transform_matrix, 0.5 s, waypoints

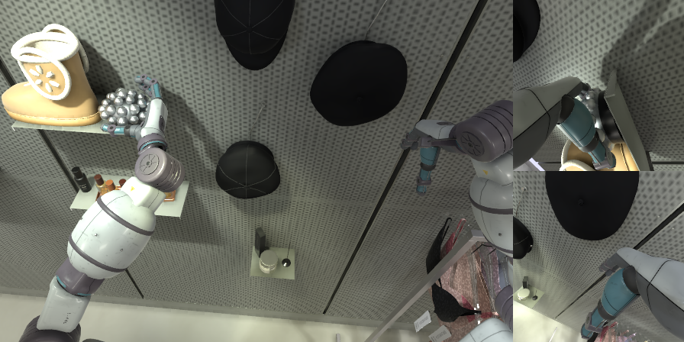R 492 -212 1878, 2 0 -100, 100 0 2, 119, tips 21 -14 152, 30 130 154, 6 130 155. L 587 525 1919, 44 90 -3, -86 41 -31, 119, tips 21 15 150, 30 -134 150, 6 -135 151. Camera -87 141 2473, 66 4 -75, 8 -100 2
right matrix: -0.001 1.000 0.023 0.492 1.000 0.001 -0.003 -0.212 -0.003 0.023 -1.000 1.878; gripper: 0.119; thumb: 0.021 -0.014 0.152; index: 0.030 0.130 0.154; middle: 0.006 0.130 0.155
left matrix: 0.263 -0.859 0.439 0.587 -0.165 0.409 0.898 0.525 -0.951 -0.309 -0.034 1.919; gripper: 0.119; thumb: 0.021 0.015 0.150; index: 0.030 -0.134 0.150; middle: 0.006 -0.135 0.151

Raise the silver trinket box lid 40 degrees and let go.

right matrix: 0.000 1.000 0.023 0.492 1.000 0.000 -0.003 -0.212 -0.003 0.023 -1.000 1.878
left matrix: 0.261 -0.853 0.453 0.584 -0.169 0.421 0.891 0.523 -0.950 -0.309 -0.035 1.920; gripper: 0.108; thumb: 0.021 0.007 0.151; index: 0.030 -0.129 0.152; middle: 0.006 -0.132 0.152
